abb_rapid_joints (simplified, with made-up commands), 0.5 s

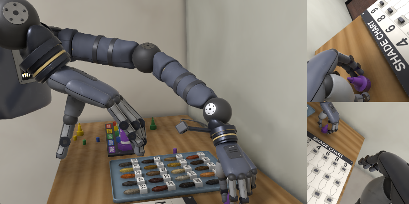R joints 89 93 -85 136 -104 60 -150, 407 -315 237, 0 0 -100, 95 30 0, 96, tips 15 -12 123, 21 106 124, 4 106 125, -13 107 122, -28 104 102. L joints 81 3 -117 50 126 -31 -40, 626 -69 22, -1 0 -100, -37 93 0, 34, tips 15 -21 125, 24 -70 126, 6 -70 126, -10 -41 66, -22 -39 60. Torso joints 763. Base. Camera 570 -778 395, -16 97 -18, 99 15 -5
T_ROB_R: MoveAbsJ [89.4,93.5,-85.1,136.2,-104.5,59.8,-150.1], v10, fine, tool0;
T_ROB_R: g_MoveTo 96.0;
T_ROB_R: Set_thumb [14.9,-12.1,123.1];
T_ROB_R: Set_index [21.1,105.7,124.2];
T_ROB_R: Set_middle [4.0,106.3,125.3];
T_ROB_R: Set_ring [-12.5,106.7,121.6];
T_ROB_R: Set_little [-28.2,104.4,102.2];
T_ROB_L: MoveAbsJ [80.8,2.6,-116.6,49.5,126.3,-31.4,-39.5], v10, fine, tool0;
T_ROB_L: g_MoveTo 34.2;
T_ROB_L: Set_thumb [15.3,-21.2,124.7];
T_ROB_L: Set_index [23.7,-70.5,125.8];
T_ROB_L: Set_middle [6.1,-70.3,125.6];
T_ROB_L: Set_ring [-9.8,-40.7,66.0];
T_ROB_L: Set_little [-21.5,-39.0,59.8];
Set_torso [763.1];
Set_base [0.0,0.0,0.0];

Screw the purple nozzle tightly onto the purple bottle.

T_ROB_L: MoveAbsJ [80.2,2.4,-116.4,49.0,126.1,-31.2,-39.8], v10, fine, tool0;
T_ROB_L: g_MoveTo 10.0;
T_ROB_L: Set_thumb [14.9,-29.5,124.7];
T_ROB_L: Set_index [23.8,-61.7,125.1];
T_ROB_L: Set_middle [6.1,-63.4,124.8];
T_ROB_L: Set_ring [-9.8,-40.6,65.7];
T_ROB_L: Set_little [-21.4,-39.0,59.9];
Set_base [-0.1,0.0,0.0];
